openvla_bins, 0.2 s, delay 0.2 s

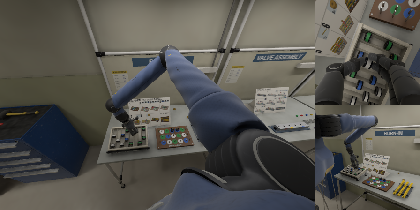R -198 215 911, 16 56 81, 42 71 -57, 11, tips 0 -18 175, 15 10 176, -15 20 178. Base. Camera 890, 0 -77 -64

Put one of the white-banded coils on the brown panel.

161 109 129 139 129 136 0 128 128 128 128 128 128 128 128 128 128 128 128
